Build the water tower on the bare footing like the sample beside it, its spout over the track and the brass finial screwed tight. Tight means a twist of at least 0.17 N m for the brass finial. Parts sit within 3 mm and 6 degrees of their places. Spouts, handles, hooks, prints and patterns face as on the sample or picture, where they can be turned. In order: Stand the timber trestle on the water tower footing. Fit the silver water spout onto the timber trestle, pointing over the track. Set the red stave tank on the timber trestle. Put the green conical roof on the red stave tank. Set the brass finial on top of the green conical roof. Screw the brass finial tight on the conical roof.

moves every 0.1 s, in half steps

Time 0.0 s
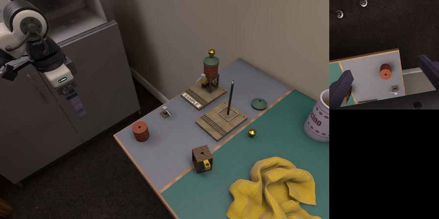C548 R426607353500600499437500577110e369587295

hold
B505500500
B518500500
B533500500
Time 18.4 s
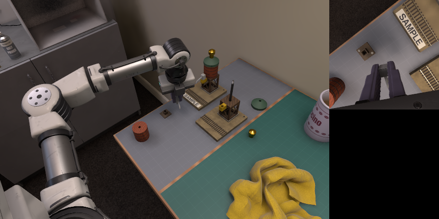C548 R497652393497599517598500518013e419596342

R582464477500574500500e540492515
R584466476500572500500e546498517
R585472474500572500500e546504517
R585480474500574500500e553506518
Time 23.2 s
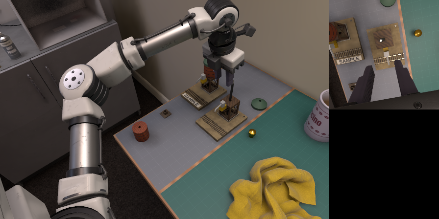C548 R531624382513599511563500422035e443588347

R424502491499478501540e433496485
R403504488497470503540e418494478
R394514486496466502540e409500472
R393524485496466502530e408508468
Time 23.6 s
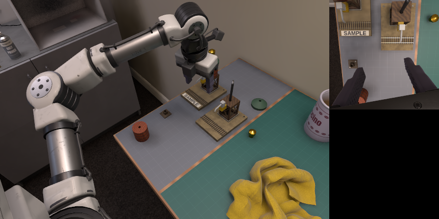C548 R511626379510599511579499438074e425588342

R394536486497466503500e412510464
R397546486497466503500e417514461
R403552486496466502500e421520459
R404554487496466502500e427526459
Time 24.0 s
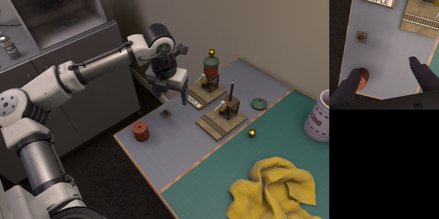C548 R489636376506599511592499460082e407591333

R404558487495466503500e430526456
R406558488496466502500e434524451
R409556488496468502500e436526448
R414552488496470502500e443526449
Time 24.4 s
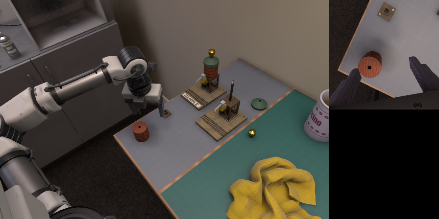C548 R469648373502600509599499484082e392597323

R434542489497476500500e461516460
R456528493499484501500
R477514496499492501500
hold
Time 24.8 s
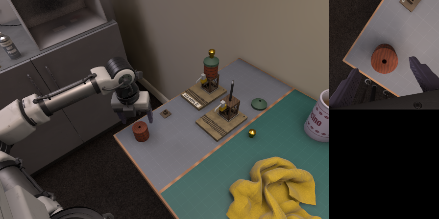C548 R460653371501600508600500495082e385600316

hold
hold
R500516500
R500534500
R501546501
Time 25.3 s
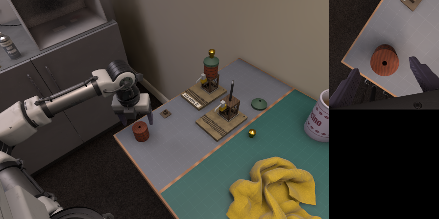C548 R460657371501600508600500495082e385602316

R500548500500500500479
R500544500
R500536500e497514500
R500522500e501502501
